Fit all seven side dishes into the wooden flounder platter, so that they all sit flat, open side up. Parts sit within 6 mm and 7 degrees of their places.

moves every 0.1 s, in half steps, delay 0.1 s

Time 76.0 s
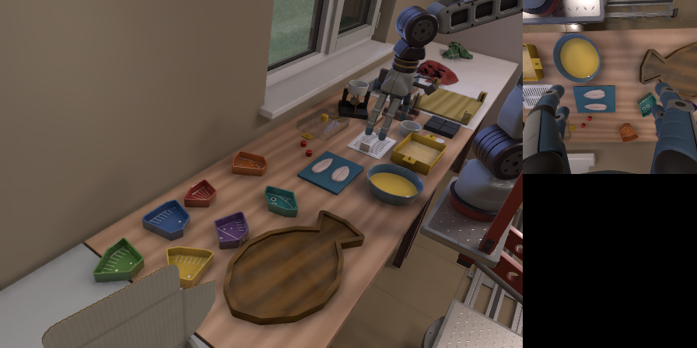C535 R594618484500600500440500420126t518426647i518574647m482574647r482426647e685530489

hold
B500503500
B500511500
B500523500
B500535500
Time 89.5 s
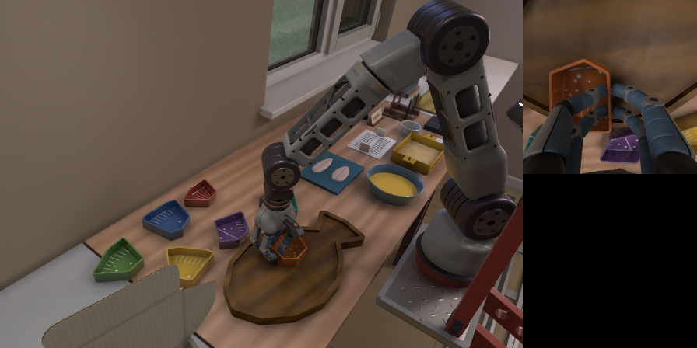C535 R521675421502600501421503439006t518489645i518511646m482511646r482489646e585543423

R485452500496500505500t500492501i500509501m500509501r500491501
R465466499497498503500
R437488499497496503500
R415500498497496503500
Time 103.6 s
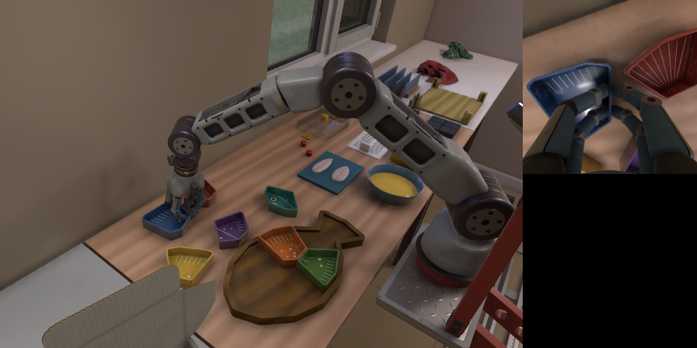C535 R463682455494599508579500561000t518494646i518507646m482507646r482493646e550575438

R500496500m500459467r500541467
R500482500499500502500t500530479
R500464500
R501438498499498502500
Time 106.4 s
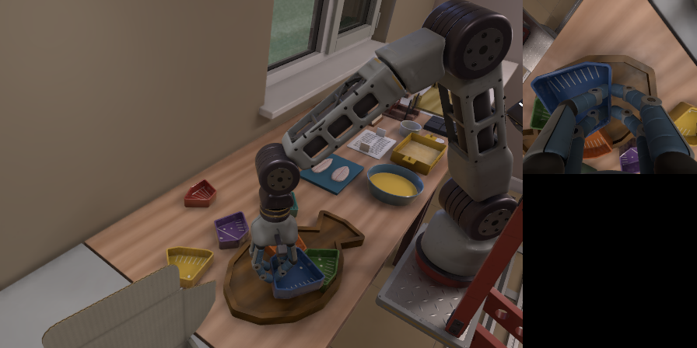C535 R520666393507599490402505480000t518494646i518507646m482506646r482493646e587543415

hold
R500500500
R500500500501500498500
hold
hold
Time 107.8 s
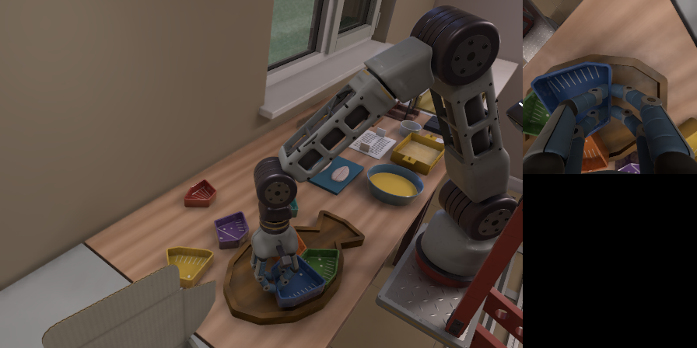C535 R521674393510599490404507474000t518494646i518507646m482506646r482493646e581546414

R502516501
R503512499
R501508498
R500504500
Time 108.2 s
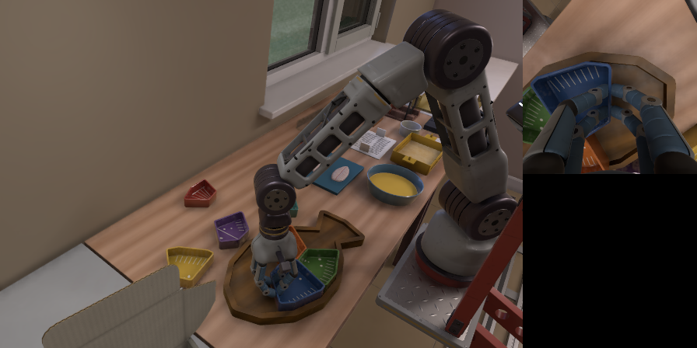C535 R522678393510599490404507474000t518494646i518507646m482506646r482493646e579547414

R500502500
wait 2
R500502500t500516491i500475486m500477487r500524486
Rt500501500i500499500m500499500r500501500
Rt500499500i500501500m500501500r500499500
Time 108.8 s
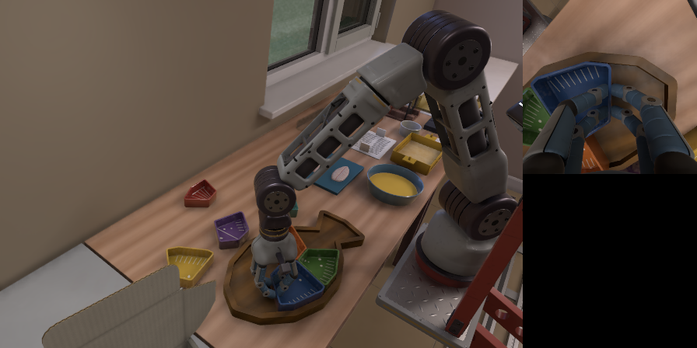C535 R522678393510599490404507474001t518492647i518509646m482508646r482491647e579547414

hold
R500500500t500500499
R500496500t500500499i500500499m500500499r500500499
R500482500501500503500t500496500i500504500m500504500r500496500
R500468500503500503500t500491500i500509500m500510500r500491500
R501454504505500504500t500488500i500512500m500513500r500488500
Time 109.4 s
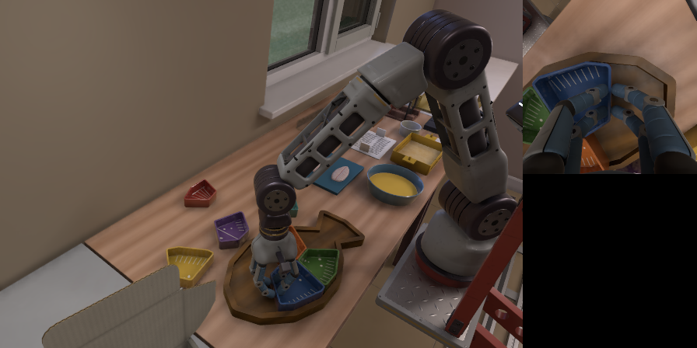C535 R522675394509599491404506474006t518489646i518511646m482510646r482489646e582546414

R496452511505500504500t500491500i500509500m500510500r500491500
R490466532505500504500
R482490557505500504500m500502501
R477502581503500505500
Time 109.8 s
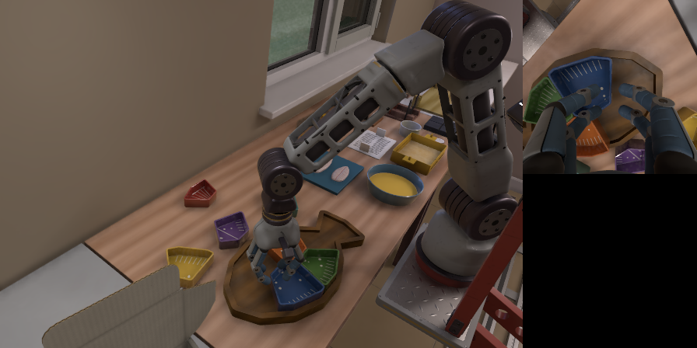C535 R521668397506600494404505474026t518479646i518521646m482521646r482479646e586543415

R472506594503500505500
R470510602505500504500
R467512603505500504500
R467514603505498504500
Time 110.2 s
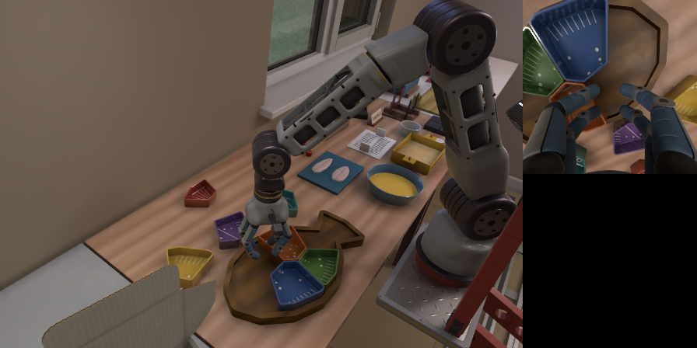C535 R514669419503600497403502474027t518479646i518522646m482522647r482478646e583544425

R470514602505498504500
R472512594505500504500
R474510584
R481506561
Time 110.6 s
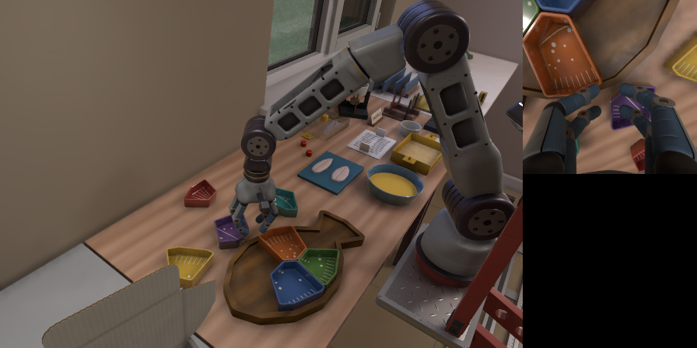C535 R507672440500600499404500473027t518479646i518522646m482522647r482478646e578548433

R489504536
R495500515
hold
R500500500
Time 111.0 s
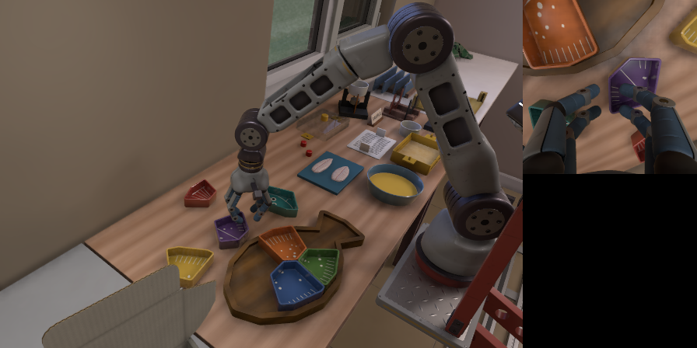C535 R505672447500600500404500473027t518479646i518522646m482522647r482478646e576549436

hold
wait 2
R500508500t500501500i500499500m500498499r500501500
R500518500t500504500i500496500m500494499r500504500
R499528502m500495500
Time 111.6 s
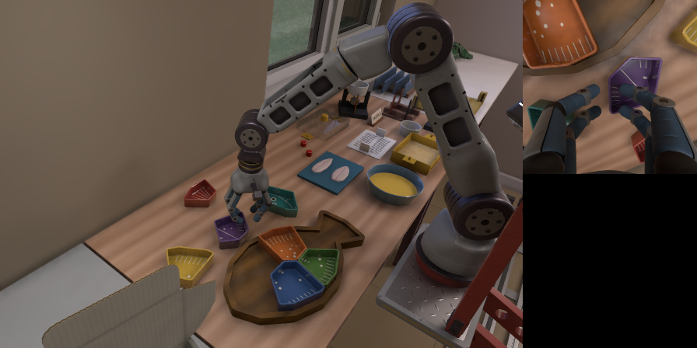C535 R505674447500600500404500473025t518480646i518521646m482520646r482479646e575550436

R499532502t500504500i500496500m500496500r500504500
R500530500t500504500i500496500m500496500r500504500
R500526500t500504500i500496500m500495500r500504500
R500520500t500504500i500496500r500504500
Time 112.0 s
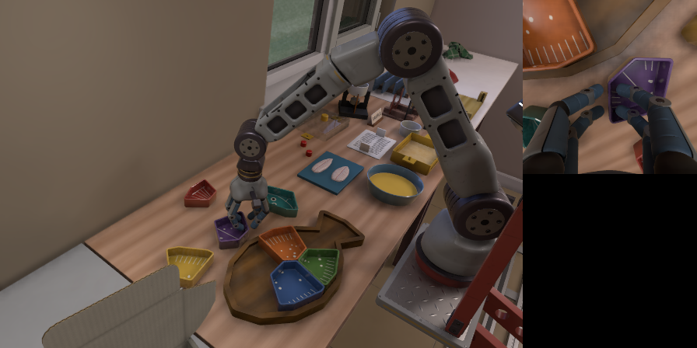C535 R505681447500600500404500474015t518485646i518516646m482515646r482484646e572552436

R500512500t500504500i500496500m500496500r500504500
Rt500504500i500496500m500495500r500504500
R500502500t500504500i500496500m500495500r500504500
Rt500504500i500496500m500495500r500504500
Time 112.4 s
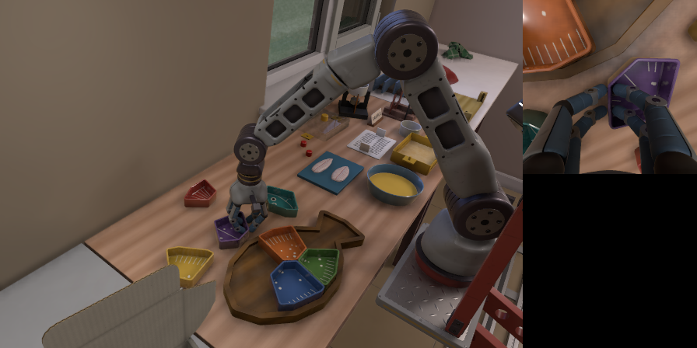C535 R505682447500600500404500474005t518490646i518511646m482510647r482489646e571553437

Rt500504500i500496500m500495500r500504500
Rt500499500i500496500m500499500r500505500
Rt499500500i500499500m500498499r500501500
Rt500512494i500482491m500481490r500518491
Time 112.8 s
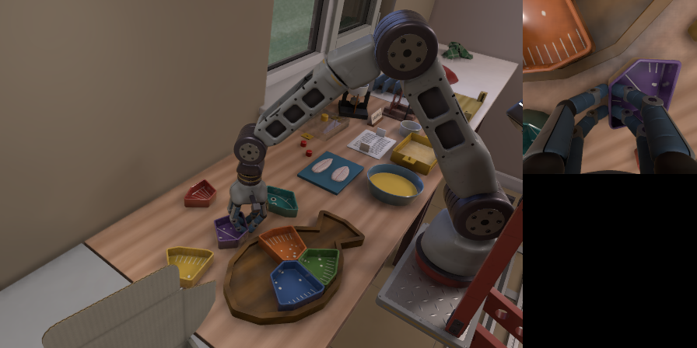C535 R505682447500600500404500474002t518491647i518509647m482508647r482491647e571553437

Rt500525486i500467478m500465477r500533478
Rt500532478i500458466m500456464r500543465
Rt500530479i500459467m500458465r500542466
R500490500i500459468m500458466r500542467
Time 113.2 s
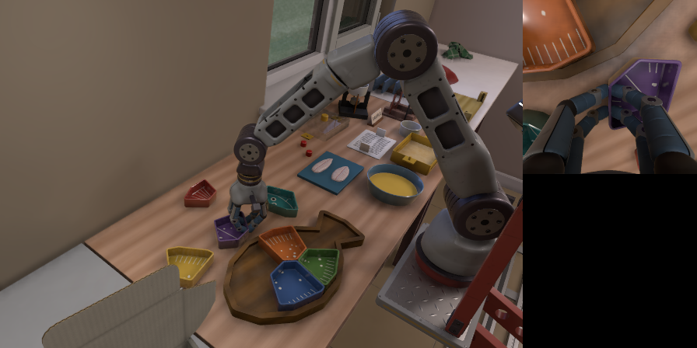C535 R505682447500600500404500473000t518494645i518507645m482506646r482493646e571553437

R500472500499500502500t500529480
R502448501
R504426501499498502500
R515424498499488502500
